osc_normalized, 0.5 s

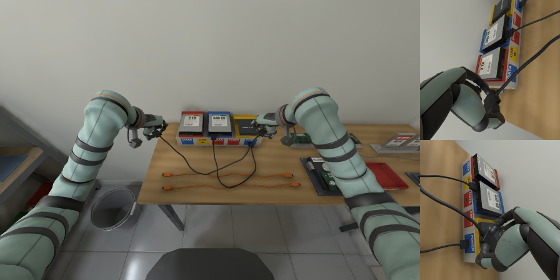R 514 -189 983, 16 -16 -97, 72 69 0, 11, tips 15 22 91, 15 55 92, 5 38 53. L 514 193 979, 16 19 -97, -77 64 0, 11, tips 15 -22 91, 15 -54 92, 5 -37 53. Base. Head 0 40. Camera 154 0 1349, 67 0 -74, 0 -100 0

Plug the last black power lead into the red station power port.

[0.039, 0.270, -0.243, 0.022, 0.030, 0.539, 1.00, 0.000, 0.000, 0.000, 0.002, -0.008, -0.002, 0.000, 0.000, 0.000, 0.035, -0.272, -0.285, 0.005, -0.004, -0.302, 1.00, 0.000, 0.000, 0.000, 0.000, 0.000, 0.000, 0.000, 0.000, 0.000, 0.000, 0.000, 0.000, 0.000, 0.000]
